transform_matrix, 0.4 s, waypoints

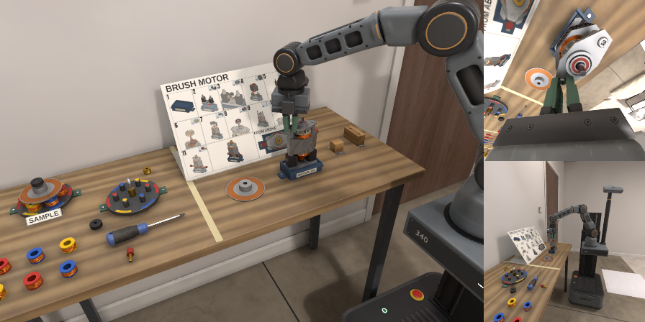R 346 -402 173, -1 1 -100, -77 63 2, 10. Base. Camera 777 345 634, -29 -78 -56, -92 39 -6
matrix: -0.633 -0.774 -0.011 0.346 -0.774 0.633 0.011 -0.402 -0.002 0.016 -1.000 0.173; gripper: 0.010
base: 0.000 0.000 0.000

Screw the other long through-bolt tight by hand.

matrix: -0.771 -0.636 -0.007 0.348 -0.636 0.771 0.014 -0.404 -0.003 0.015 -1.000 0.173; gripper: 0.000
